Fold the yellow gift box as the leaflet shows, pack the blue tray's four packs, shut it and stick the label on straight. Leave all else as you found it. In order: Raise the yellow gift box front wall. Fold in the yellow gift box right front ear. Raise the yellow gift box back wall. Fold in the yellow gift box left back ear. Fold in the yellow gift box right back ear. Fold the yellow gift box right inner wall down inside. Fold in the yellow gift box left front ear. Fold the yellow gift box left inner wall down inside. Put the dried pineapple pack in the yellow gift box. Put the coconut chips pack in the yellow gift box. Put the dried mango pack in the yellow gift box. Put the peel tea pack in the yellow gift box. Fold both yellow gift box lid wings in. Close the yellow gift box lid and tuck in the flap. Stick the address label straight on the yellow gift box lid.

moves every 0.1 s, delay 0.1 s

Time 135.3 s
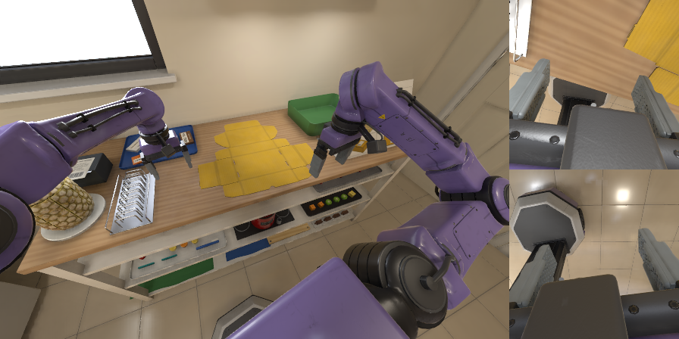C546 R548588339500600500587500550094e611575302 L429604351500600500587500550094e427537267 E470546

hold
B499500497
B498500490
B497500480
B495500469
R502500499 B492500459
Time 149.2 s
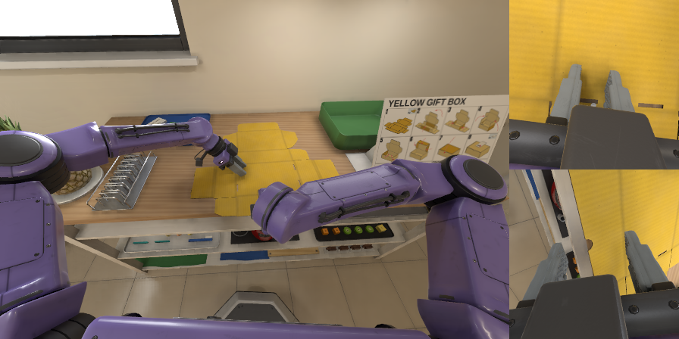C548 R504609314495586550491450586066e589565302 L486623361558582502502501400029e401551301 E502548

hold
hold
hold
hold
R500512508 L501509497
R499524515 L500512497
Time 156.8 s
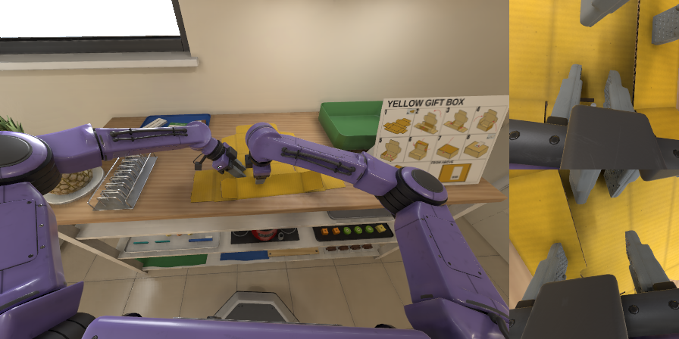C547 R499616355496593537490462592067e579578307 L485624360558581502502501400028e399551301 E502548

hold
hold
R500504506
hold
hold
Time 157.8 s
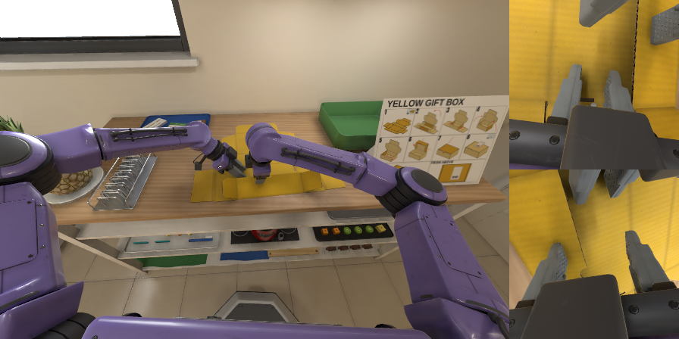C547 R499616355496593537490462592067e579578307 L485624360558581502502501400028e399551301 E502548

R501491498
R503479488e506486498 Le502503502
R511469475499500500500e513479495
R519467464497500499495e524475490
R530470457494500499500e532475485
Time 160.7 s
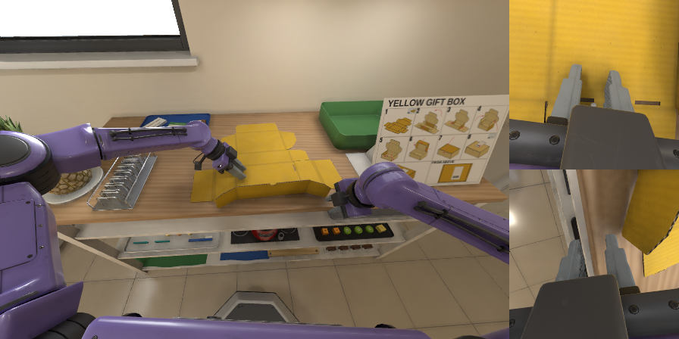C548 R557621324491594534490466593026e628578255 L485623359558581502502501400028e399550301 E502548

R499501502
hold
hold
R499502513500499501500
R499503524499498502500
R498504532499497503500
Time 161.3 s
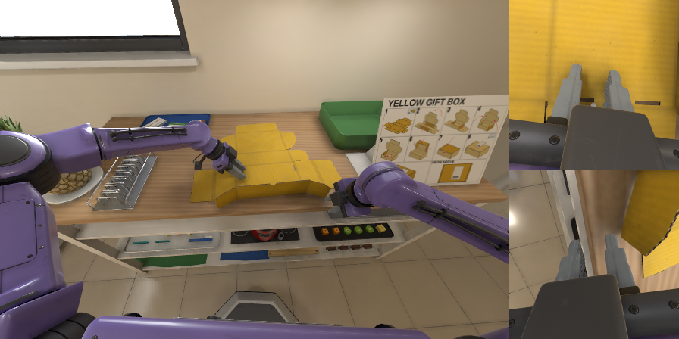C547 R556621326491594534490465593026e627578257 L485623359558581502502501400028e399551301 E502548

R497504534498497503500
R495503533498498504500
R493501532497498504503
R488499530493499504500
R483497526489499503510
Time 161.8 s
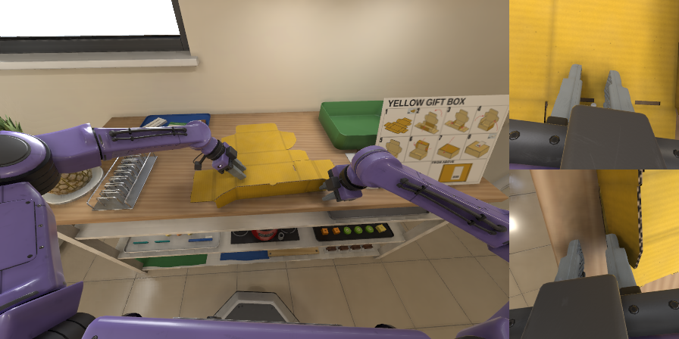C548 R555622338485594530488468594029e624580267 L485623359558581502502501400028e399550301 E502548

R474495517484500500500e474502546
R467494506481500496521
R461492497481500492500
R459493492484501489500
R459495491489501488500
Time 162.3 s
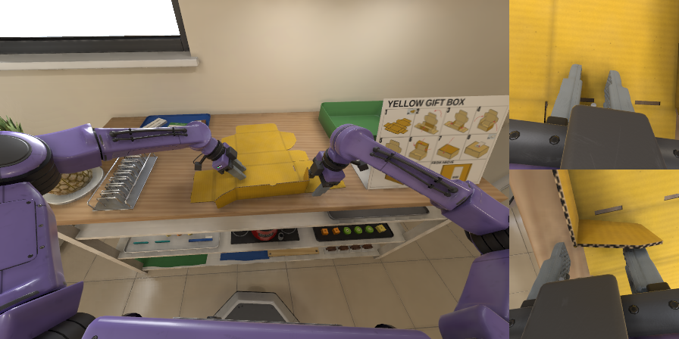C548 R543620342488599507488492599060e611578287 L485624359558581502502501400028e399551301 E502548

R462498491494500490474
R468500492498500493500e474492522
R474501493
R483502496
hold
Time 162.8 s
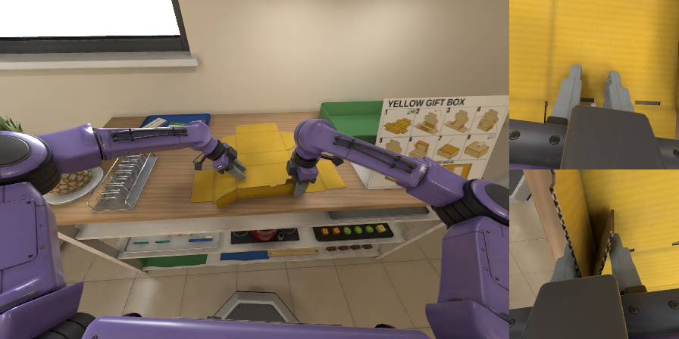C548 R530619338500600500488500599034e601574296 L485623359558581502502501400028e399551301 E502548

hold
R499501501500500500484
hold
hold
hold
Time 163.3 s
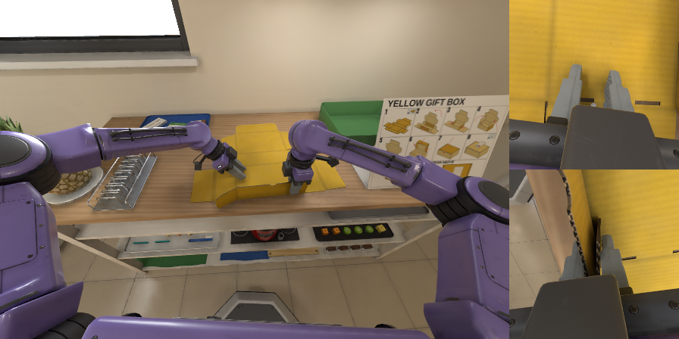C548 R528619338500600500488500599018e600574296 L485623359558581502502501400028e399551301 E502548

R500501501499500500491 L500510498499500501500
R500501501499500500491 L499497502499497501500
R500501500499499500492 L498481506498494501500
R500501500500499500492 L493465512495490499500
R501500497500500500493 L489454515491488495500e494492492
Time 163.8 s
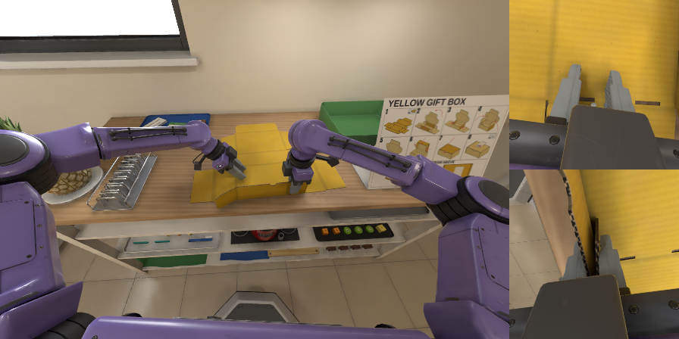C548 R528619338500600500488500599015e600573296 L485621359558582503506499400030e400548299 E502548

R503499486500502501500 L485459515487488492500
R506497474499505502500 L483469513483489489504
R510491465499506507500 L482478512482490488500
R513486461499507513500 L482483511481491488500
R514480462499507519500e541507457 L482485510481491488500
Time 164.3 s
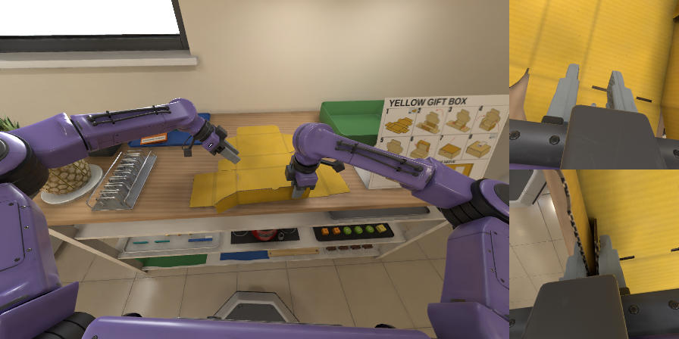C548 R530617330496600500493500600014e608572289 L479606365567574497520478405034e397550298 E502548

R513479466498507521500 L482485510481492487503
R510484476498505516500 L482486510481491487500
L482486511481491487500
R501497495499501504500 L482486510481491487500
L482488510481491488504
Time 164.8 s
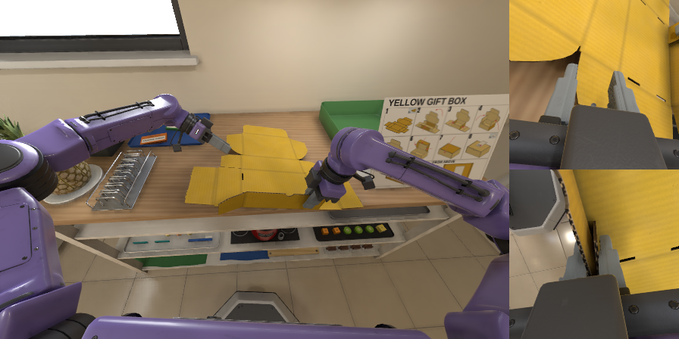C548 R534610319475597500500500600014e618574277 L471600370580559488525449418037e395556300 E502548

L484489510481492488500
L486490509481492487500
L489493509481491487500
R500500500500500501500 L490495508481491487504
L492497508481491488500
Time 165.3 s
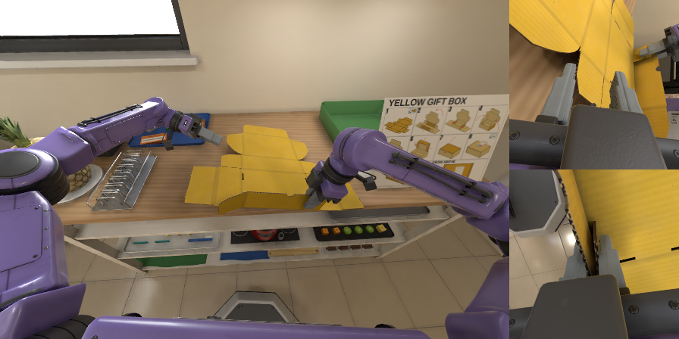C548 R534610319475597500500500600014e618574276 L465596373591540485523425438045e395562301 E502548

L494499507481491488500
L496502506481491487500
L498505506481491487504
L500508506481491487500
L502509506481491488500
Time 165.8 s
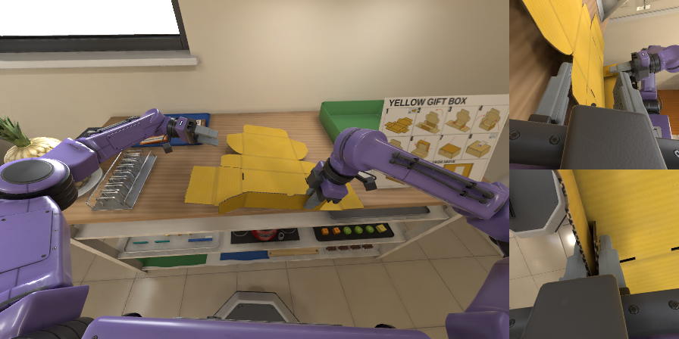C548 R534610319474597500500500600014e619574276 L463596376598519489514408464049e394568302 E502548

L503510505481491488500
L504511504481491487506
L504512504481491487500
L504512504482492488500
L503508503487494492500
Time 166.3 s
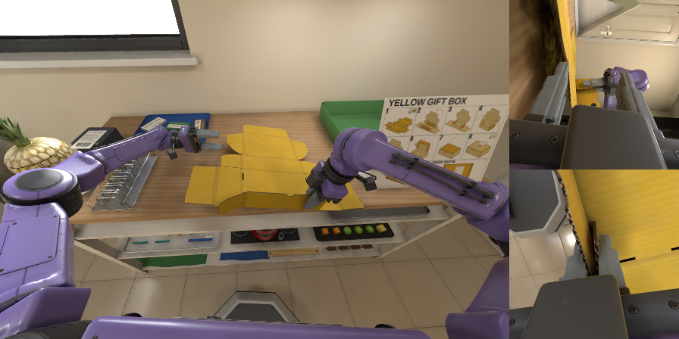C548 R534610319474597500500500600014e619574276 L465600378600500499500400491055e392574301 E502548

hold
hold
hold
L500500500
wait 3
R500499499
R500499498
hold
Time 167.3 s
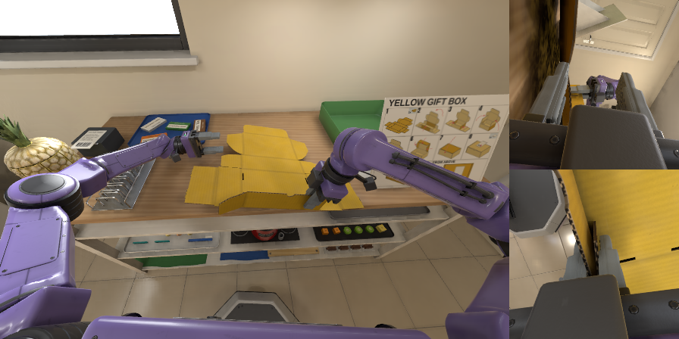C548 R534610319474597500500500600014e619574276 L465602379600495504495400500055e392576300 E502548

hold
hold
hold
L508506495500503507500
L517512490499506515497
L526517485498508521500
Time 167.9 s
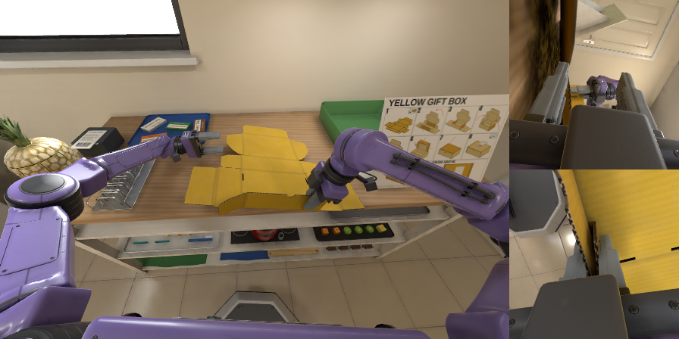C548 R534610318474597500500500600014e619574276 L466603378600498502498400500055e393574301 E502548

L531518484498510522500
L534517486498511518496
L535515490498512513488
L535513494497512508500
L534511495497511504500
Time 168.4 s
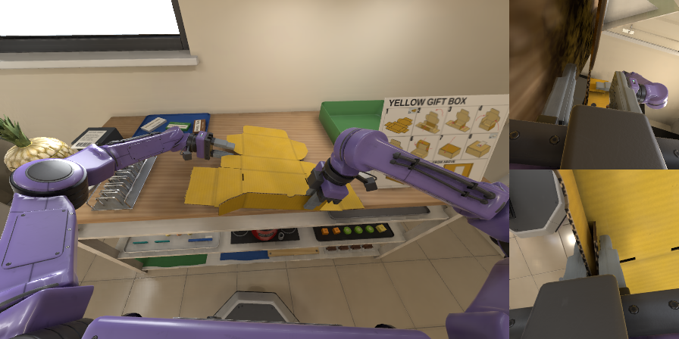C548 R534610318474597500500500600014e619574276 L479610373596523487523403501040e402569306 E502548

L525507497
L513503498499504500500
hold
L500500499500500500490
L500500500500500500500
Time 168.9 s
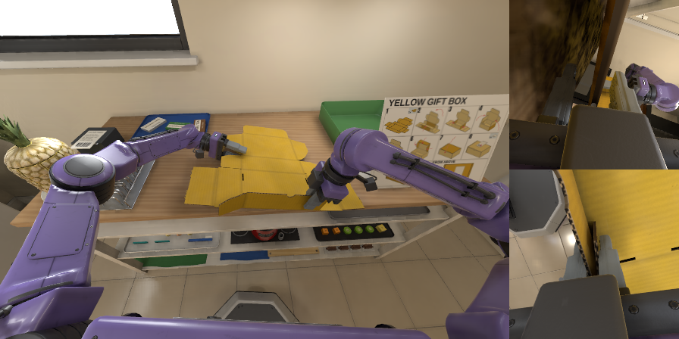C548 R534610318474597500500500600014e619574276 L487612372594525478526403501037e408571309 E502548

hold
hold
hold
L500500500500500500470
hold
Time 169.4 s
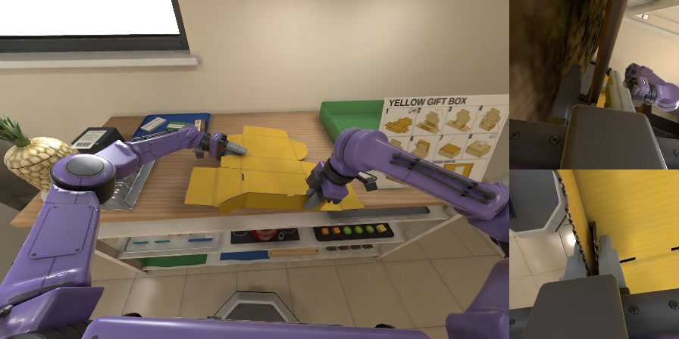C548 R534610318474597500500500600014e619574276 L487612372594525478526403501015e408571309 E502548

hold
hold
L500500500501500500500
R498501502500500498500 L499497502508502499500
R496503504500500497500 L498494503515503497500
R493505506501500495500 L497491505521505496500
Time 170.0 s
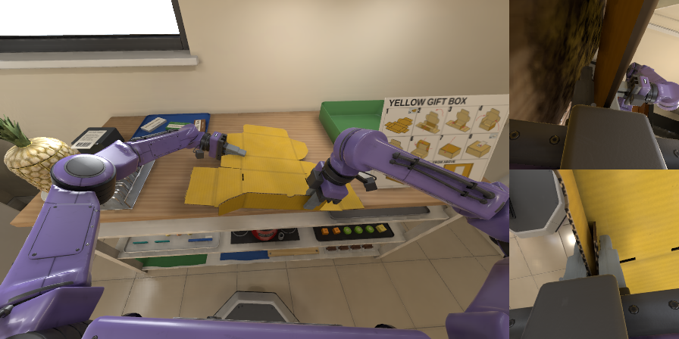C548 R534611319476597500500500600014e618574277 L487611372594525478524403494006e408571309 E502548

R492506507501500495500 L496491505524506496500
R491506508501501494500 L496491505525506497500
R491505509501501494500 L495492504525506497500
R489505511501501495500 L493492504525506497500
R488505512501501495500 L492494504525506497500
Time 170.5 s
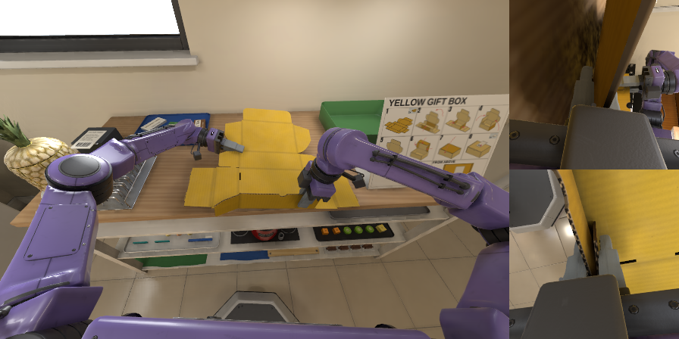C548 R530613322483599500501500600014e613573284 L485607375595526482517410461006e407570309 E502548

R487505514501501495500 L491496504526506497500
R487505514501501495500e481498519 L490498503526506497500
R486505515501501495500e479501520 L489500503526506497500
R485505516501501495500 L488501502526506497500e494505499
R484505517501501495500 L487503502526506498500
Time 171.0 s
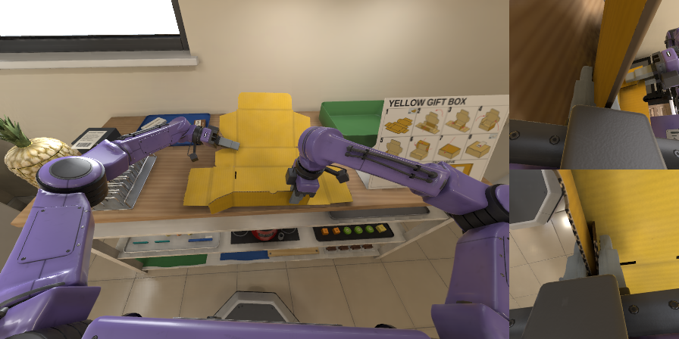C548 R525617327491600500502500600014e605573292 L480606378596526487510428431006e404571307 E502548

R484505518502501495500 L487504502525505498500
R483504519502501495500 L487504503525505498500
R483504520502501495500 L486505503525504498500
R482503520502501495500 L486504503525504499500
R482502521 L486502503525503499500
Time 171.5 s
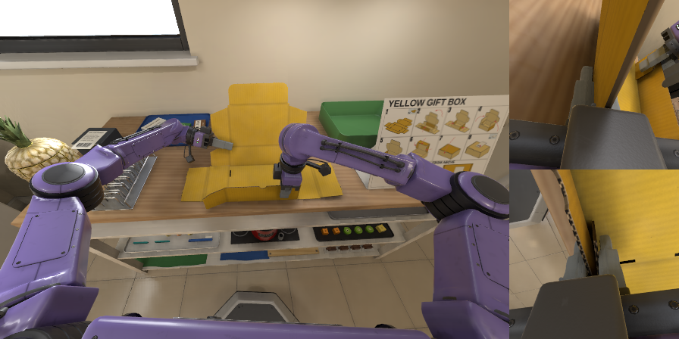C548 R518619335498600500504500600014e595572299 L473607380596526491504457410006e400574306 E502548

R481501522502501497500 L487499504525503499500
R481501522 L487498505526502499500
R481501523501502499500 L487498506526502499500
R481501522e475503511 L488498506524502499500
R486501516 L492499504517501499500
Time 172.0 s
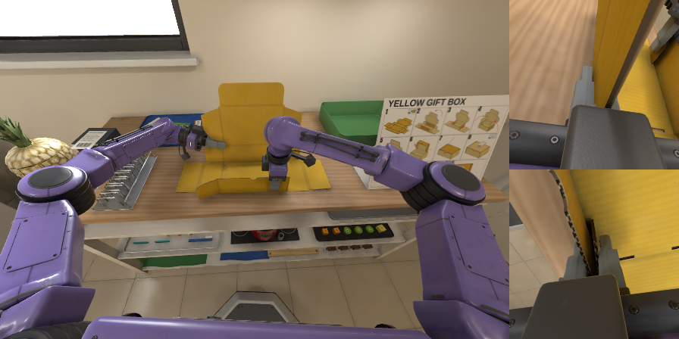C548 R511619343500600500506500600014e585571304 L467607382596528498501492400006e396574303 E502548

L496500502
hold
hold
hold
R499496504
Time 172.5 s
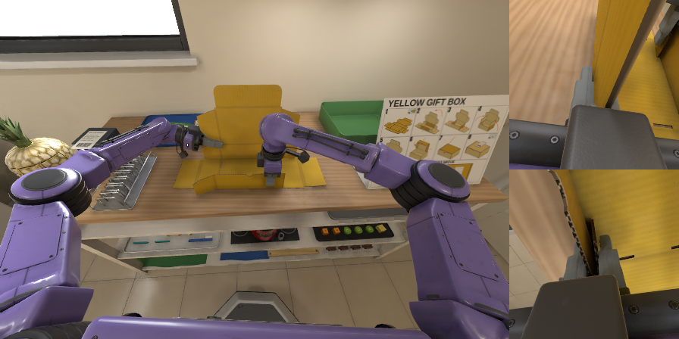C548 R509619345500600501506499600014e583571305 L465607383596529501501500400006e395574303 E502548

R500488506501500499515 L503500499500501498500
R504469507501500499510
R508453506501501501509e502474496
R514451506500506504500e509476493 L501500499
R519460507499512508497e518485490
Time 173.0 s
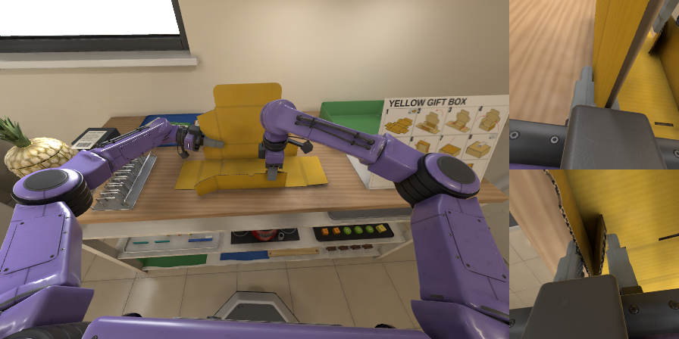C548 R511607348499600501508499600029e583564304 L466606383596527500500500400006e395574303 E502548

R523474508498518511500e522494490
R524486509497520512496
R524493509497522513500
R523495510497522513495
R522496510497522513500
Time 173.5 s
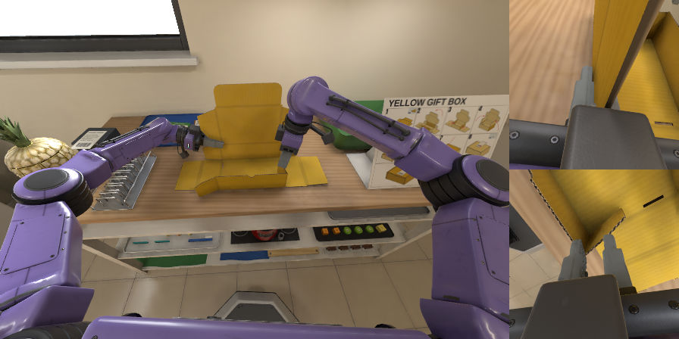C548 R521600351483599501535505594017e593564299 L466606383596527500500500400006e395574303 E502548

R522496510497522513496
R522497510497522513500e525510484
R523497511497522513496e524512484
R522498511497522513500e523512483
R522498512497522514500e522512483
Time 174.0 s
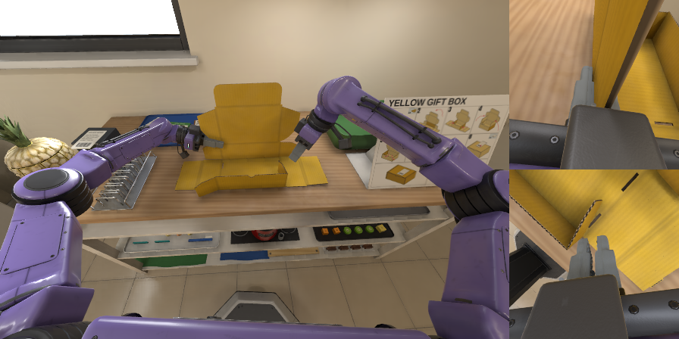C548 R530598356466594505560518578008e603567293 L466606383596527500500500400006e395574303 E502548

R521500513497522514500
R520501515498522513500
R519503516498522513500
R518504517498522513491
R517506519497522513500
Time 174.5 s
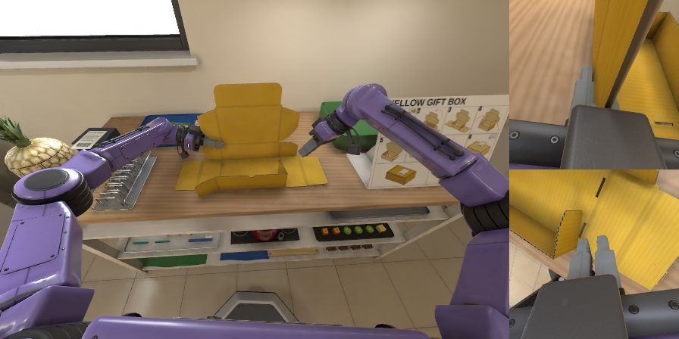C548 R538599362451586515576534555006e611572286 L466607383596527500500499400006e395574303 E502548

R516507520497522513500
R515509522497522513500
R515510523498522513500e508513491 Le500499500
R514512525498522514500
R513513528498522513500
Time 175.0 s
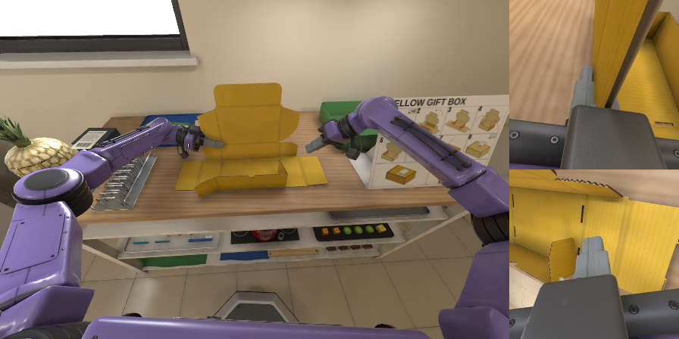C548 R544603371443577528581550529000e614576282 L466607383596527500500499400006e395574303 E502548

R510516535498522513500
R506518542498521513500
R500522550498519511500
R492523552498516509500e474513527
R478521539499511506500e474513525
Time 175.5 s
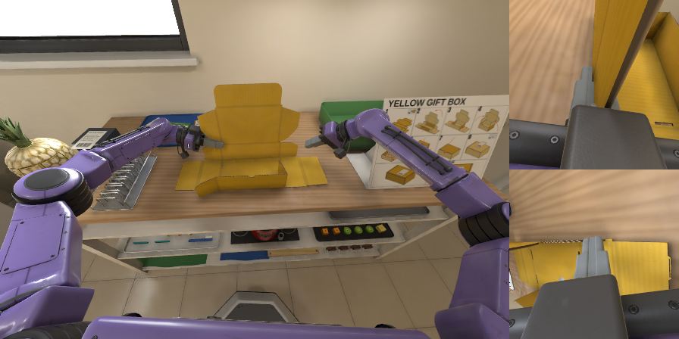C548 R546610388440568542576565504000e610580287 L466607383596527500500500400006e395574303 E502548

R466518520
R466512495501503499500 L500500500501500500500
R473508475501501496500
R482505461501500494500
R485505454500499491500e518491483
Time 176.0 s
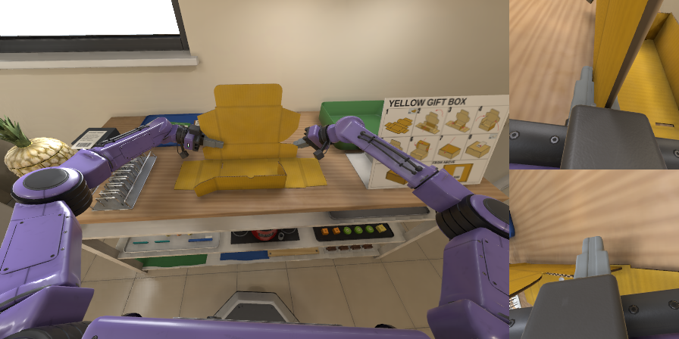C548 R536615387443568546577564499000e608580289 L465607383596529500500500400006e395573303 E502548

R478504455499499486500e509486492
R469506461499499480500e497484504
R463506472499499476500
R461505482500500474500 L502500501
R461502492500500474500
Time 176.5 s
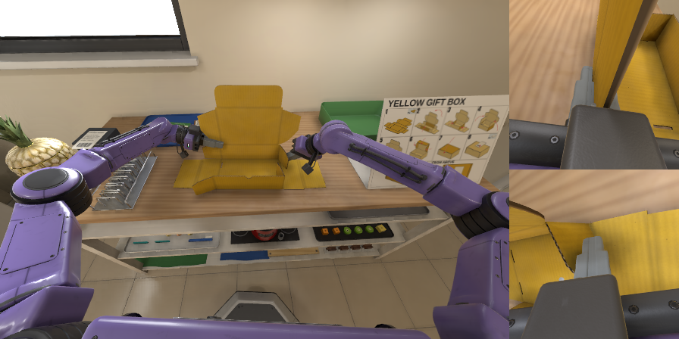C548 R525617373462581545591543500000e607574291 L466607383596528500500500400006e395574303 E502548

R462499499501500474500
R463499508500500476500e443479534
R465499514500500479500e443485529
R476499513500500486500
R487499508
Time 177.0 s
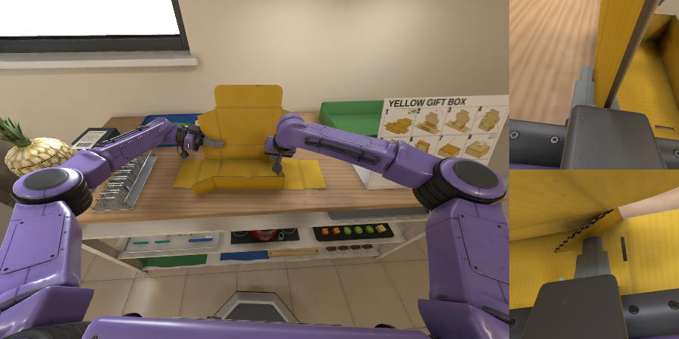C548 R511617375489589545599513499000e586566303 L466606383596527500500500400006e395574303 E502548

hold
hold
hold
hold
R502485491
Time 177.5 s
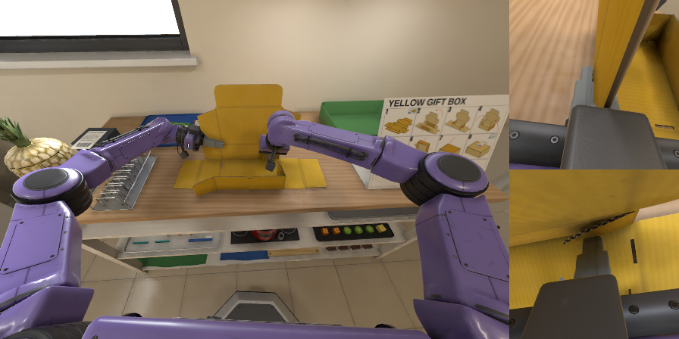C548 R510616376491589545599510500000e584565304 L466606383596527500500500400006e395574303 E502548

R505470481
R515458470502500499500e523478485 L499497499500500498500
R525458463503500498500 L498495499499500496500
R539469459506500496500 L496492500498500495500
R550482458507500495500e552492463 L495491500498500494500
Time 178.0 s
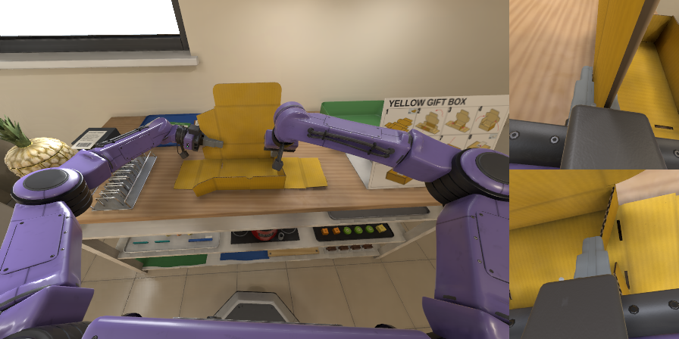C548 R516603365492587548600509500000e594558297 L466605383597524499500498400006e395574303 E502548

R557492457508501494500e554500458 L494490500498500493500
R559497456508501495500e554508453 L494490500498500493500
R557503454504501498500 L494490500498500493500
R552510452498500502500 L495490500498500493500
R544521454492500508500 L495491500498500493500
